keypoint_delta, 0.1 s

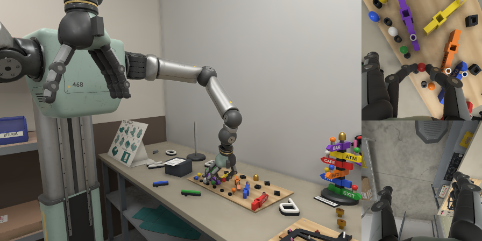R -181 0 470, 0 100 0, 63 0 78, 126, tips 0 -75 145, 23 74 147, 0 74 147, -23 74 147. L 186 422 1060, -1 94 34, 100 0 3, 13, tips 0 16 143, 23 -91 138, 0 -15 146, -23 -91 138. Base. Camera 485, -1 13 99, 100 4 0

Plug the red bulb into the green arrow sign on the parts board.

R500500500499500501499499501 L505481509479500501505500498t500470482i500505503m500545467r500505503 B500500500
